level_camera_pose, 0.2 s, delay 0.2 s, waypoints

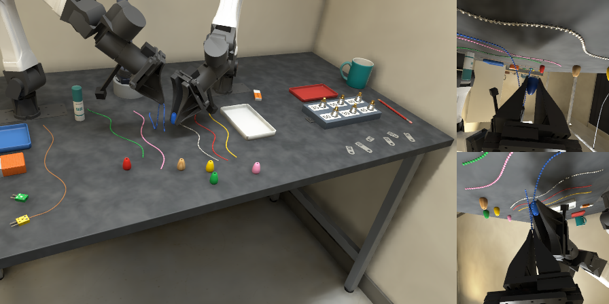R -114 461 859, 79 60 11, -13 0 99, 3. L -73 524 878, -63 51 -58, 67 -2 -74, 19. Camera 582, 7 57 82, 99 -12 0
R471615465579560511487500599003 L482631469437551442567498426019

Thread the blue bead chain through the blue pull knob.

R471609465582556514484500599003 L479632467439553442568498427018
